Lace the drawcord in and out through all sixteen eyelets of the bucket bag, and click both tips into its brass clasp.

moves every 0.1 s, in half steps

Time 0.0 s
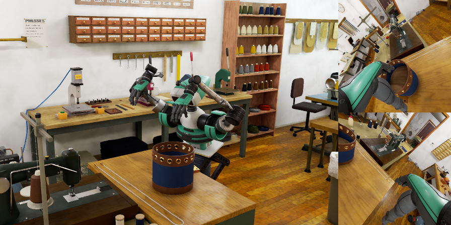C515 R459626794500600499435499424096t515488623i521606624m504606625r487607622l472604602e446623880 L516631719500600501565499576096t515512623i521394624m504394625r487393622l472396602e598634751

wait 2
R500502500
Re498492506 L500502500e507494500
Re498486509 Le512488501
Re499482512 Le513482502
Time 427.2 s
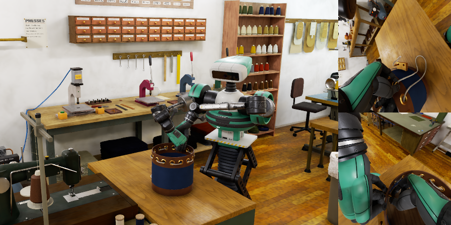C515 R517667701499588548585526454000t515537624i516556626m506544569r491540561l479539556e489636767 L520668709502582443582466455000t516462624i517443625m507455562r490457556l478458551e610603685

hold
Ri502487495m500500497r500500497l500501498 Lt502492498
hold
Rm500500497l500501498
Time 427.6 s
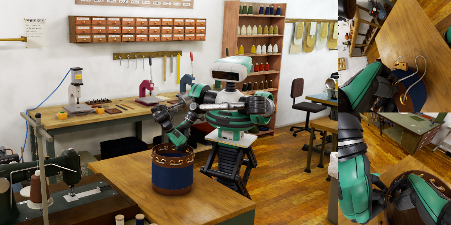C515 R517667701499588548585526454000t515537624i516556626m506544566r491540558l479540553e489636767 L520668709502582443582466455000t516462624i517443625m507455562r490457556l478458551e610603685

Rm500500497r499501498l500501498
hold
Lt501494498i500506498
Rm500501499r500502499l500501499 Lt500498499i500502499
Lt500501500i500499500
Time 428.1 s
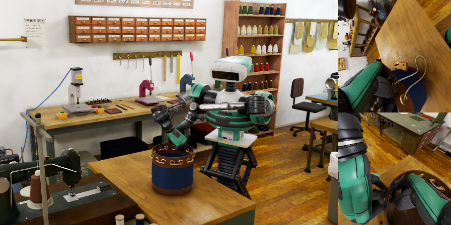C515 R517667701499588548585526454000t515537624i516556626m506544564r490541556l478541551e489636767 L520668709502582443582466455000t516463624i516443625m507455562r490457556l478458551e610603685

Lt500501500i500499500
Lt500502500i500498500
Lt500502500i500498500
hold
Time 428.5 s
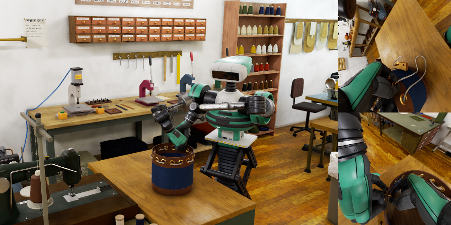C515 R517667701499588548585526454000t515537624i516556626m506545563r490542556l478542551e489636767 L520668709502582443582466455002t516465624i516440625m507455562r490457556l478458551e610603685

hold
Lt500502500m500500502r500501502l500501501
Lt500502500m500501507r500502506l500500503
R500500500 L502498501i499500500m500501505r500501504l500501503
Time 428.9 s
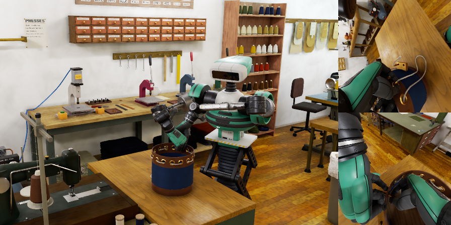C515 R517667701499588548585526454000t514537624i516556626m506545563r490542556l478542551e489636767 L520668709502582443582466455004t516466624i516439625m507455563r490458557l478459552e610603685

R496500492 L502496504m500501508r500503505l501502506
R493500482 L503492510i499500500r500502504
R491498476 L503492512t500501500m500500505
R489498474 L503492512l500500502
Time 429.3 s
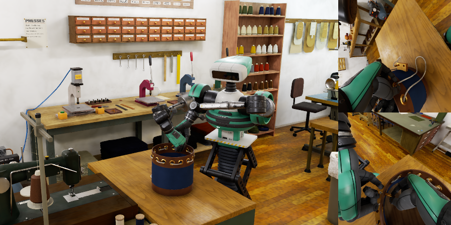C515 R515667698499587549585526454000t514537624i516556626m506545563r490542556l478542551e491635764 L521667710502582443582466455005t516467624i516439625m507457572r490461564l479461558e610602685

R488494476 L503490512m499500502r500500502
R490492480 L502488511r500499502
R492494481 L502488511
R492498481 L500488510
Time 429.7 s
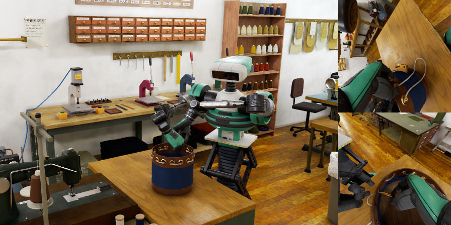C515 R513666693499587548585526454000t514537624i516556626m506545563r490542556l478542551e494633760 L521665713502582443583466455006t515468624i516439625m506457574r490460566l478461559e610601686

R494500488 L501492506
hold
hold
hold
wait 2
